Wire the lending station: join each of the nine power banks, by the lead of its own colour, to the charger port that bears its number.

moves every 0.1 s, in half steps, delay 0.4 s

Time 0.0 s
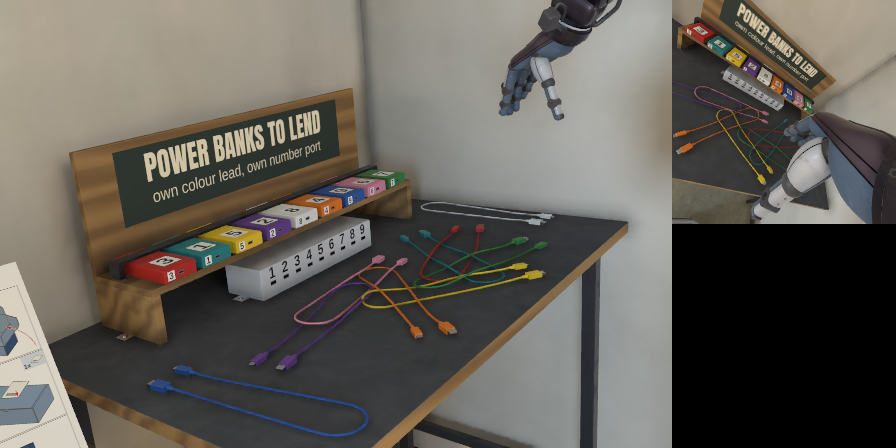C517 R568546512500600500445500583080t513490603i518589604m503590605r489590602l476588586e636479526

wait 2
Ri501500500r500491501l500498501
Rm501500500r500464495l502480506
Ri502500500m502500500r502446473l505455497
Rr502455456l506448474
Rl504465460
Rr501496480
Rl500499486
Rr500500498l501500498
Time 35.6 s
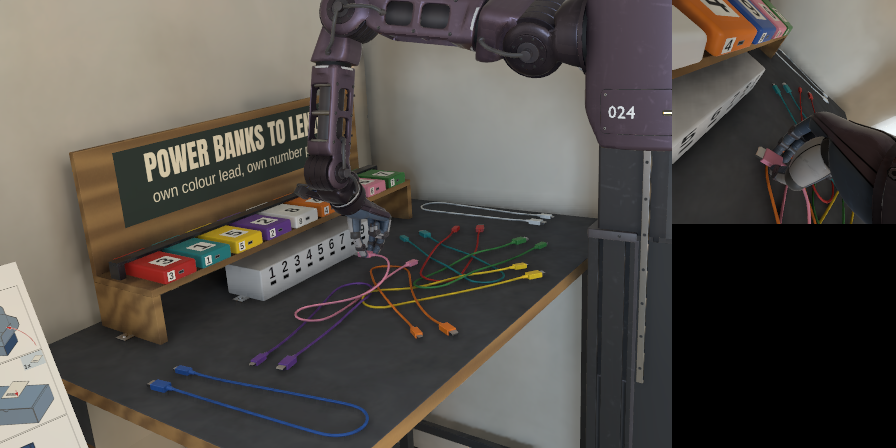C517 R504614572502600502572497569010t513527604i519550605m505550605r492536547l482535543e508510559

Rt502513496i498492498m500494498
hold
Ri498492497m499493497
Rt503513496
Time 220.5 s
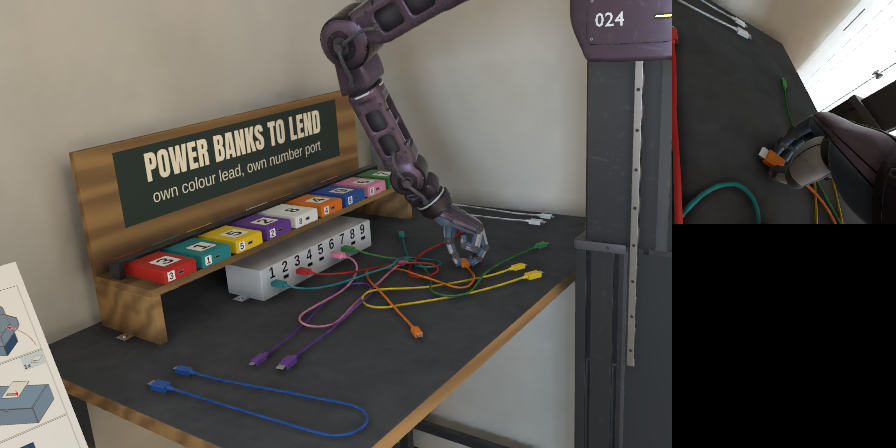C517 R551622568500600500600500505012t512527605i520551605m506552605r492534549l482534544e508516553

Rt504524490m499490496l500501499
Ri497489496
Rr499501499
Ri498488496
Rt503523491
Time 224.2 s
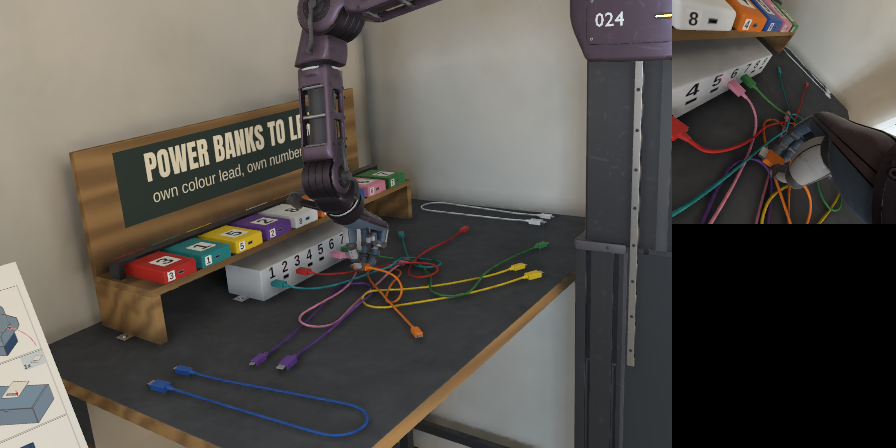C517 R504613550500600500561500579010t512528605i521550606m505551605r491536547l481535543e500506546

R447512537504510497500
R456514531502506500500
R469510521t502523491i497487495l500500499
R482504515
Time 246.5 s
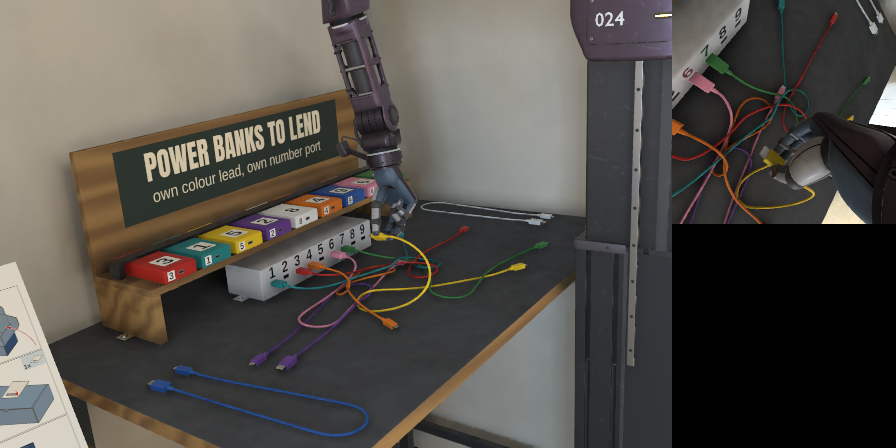C517 R513602555465576445565562544010t513527605i519550605m507550605r491536547l482535543e506488558

R503502495486498490500
R501500496491496483500
R500498498497496480500
R500498498503494481500
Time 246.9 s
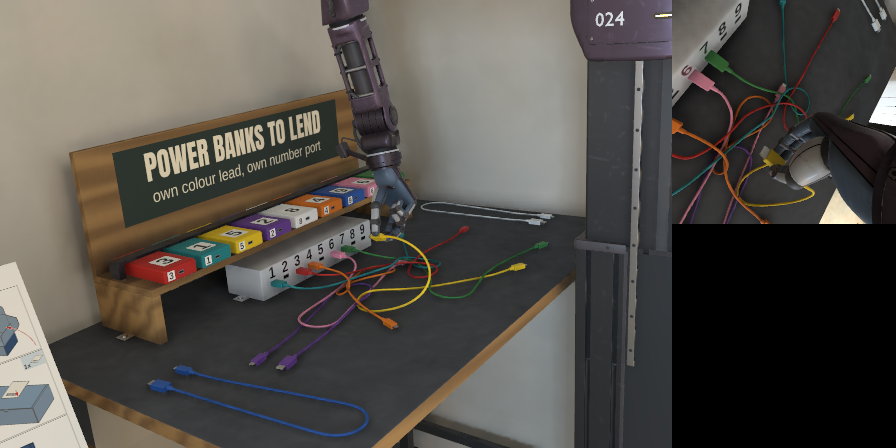C517 R513602555465573442566563540010t513527605i519550605m507550605r491536547l482535543e506489557

R500498498507494481500
R499498496509494482500
R499498496512494484500
R499498496514492484500
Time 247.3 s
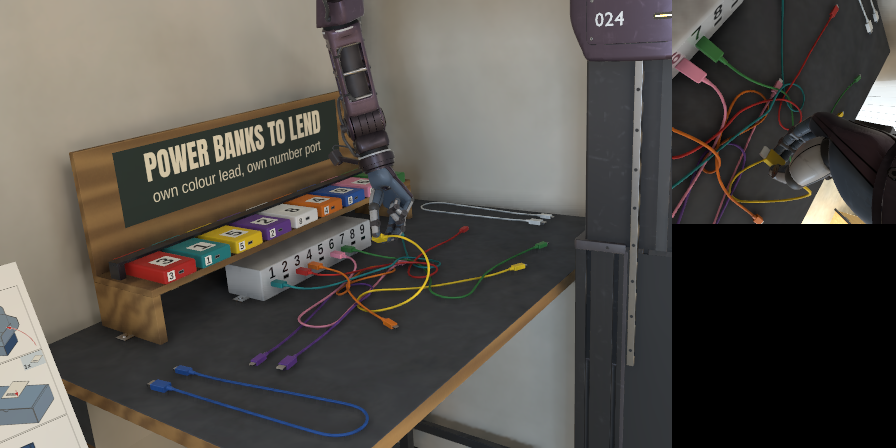C517 R513602554477575438572556541010t513527605i519550605m507550605r491536547l482535543e505490556

R499498496518490483500
R497498496522490484500
R499498496524492488500
R499498496525492492500
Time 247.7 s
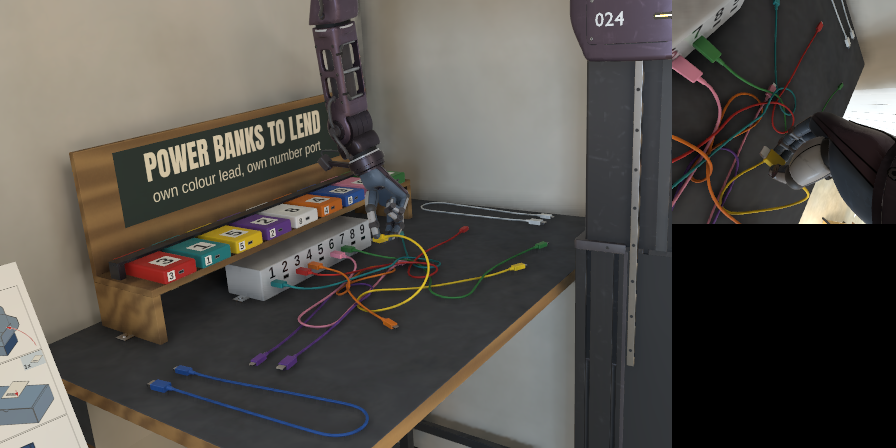C517 R514602554490582444576543548010t513527605i519550605m507550605r491536547l482535543e504489555

R499498496525492494500
R499498496526492496500
R500504498522492499500
R496512501518492501500
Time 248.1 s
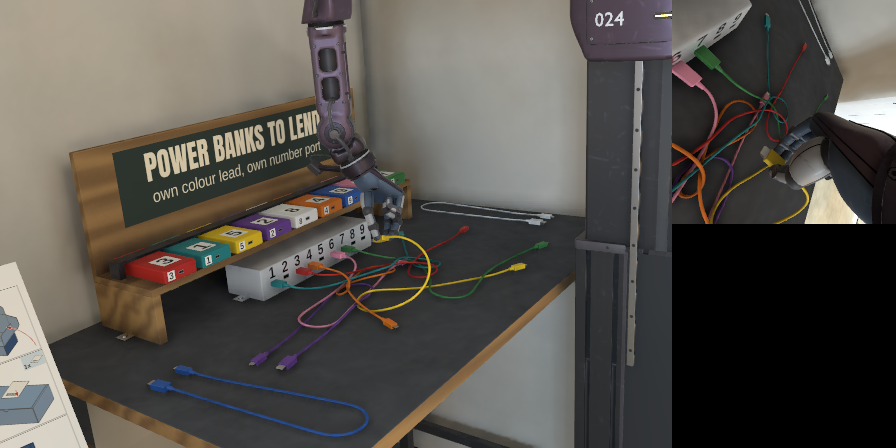C517 R513602554501590457576527559010t513527605i519550605m507550605r491536547l482535543e502489553

R494524501521490503500
R490532503527486506500
R488536504531484507500
R488534504530484510500
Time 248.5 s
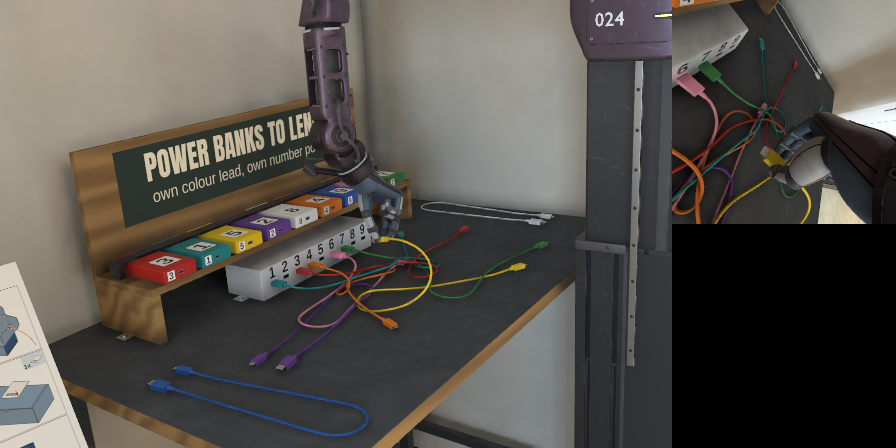C517 R513603555505596473573515567010t513527605i519550605m507550605r491536547l482535543e502491552

R490526502522488509500i499490497
R494516501515492506500
R498508500
hold
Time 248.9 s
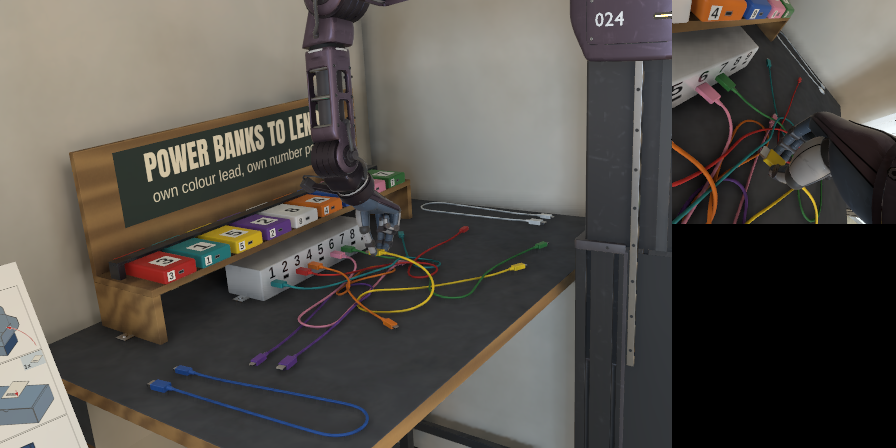C517 R510611556502600493564504577010t513527605i519550605m507550605r491536547l482535543e503502552

hold
hold
R491500505502500500500
R476502516502502500500
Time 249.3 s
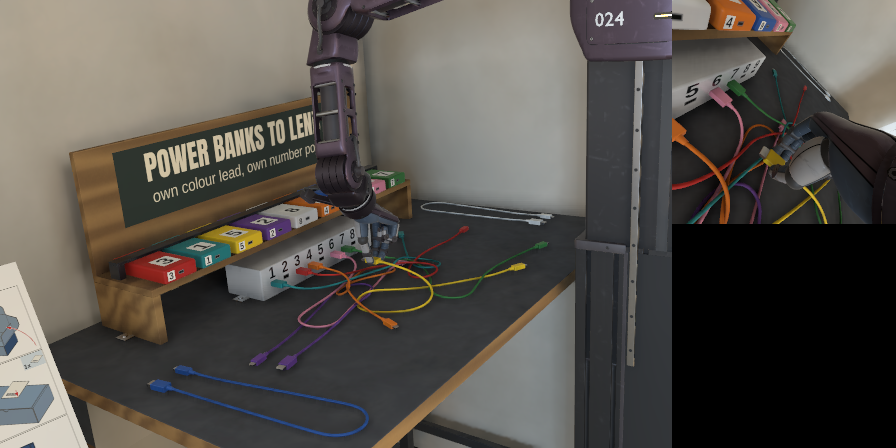C517 R509613557500600500561500579010t513527605i520550606m507550605r491536547l482535543e504506552

R458506529504504497500
R445508539503506495500
R447512538504504497500
R455514533
R469510521
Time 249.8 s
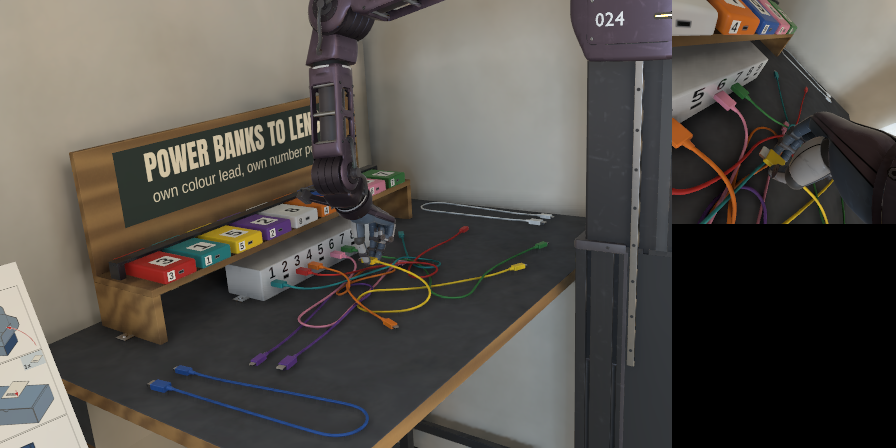C517 R506614560500600501562499578010t513527605i520550606m507550605r491536547l482535543e504507552

R482504513
R491500505
hold
hold
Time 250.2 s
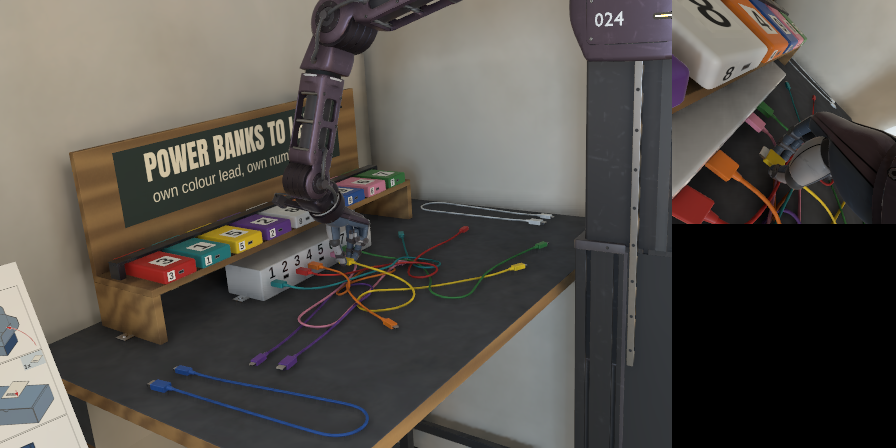C517 R495616568502600503564496577010t513527605i520550606m507550605r491536547l482535543e505513551

hold
R497498505
R491498509
R487498510
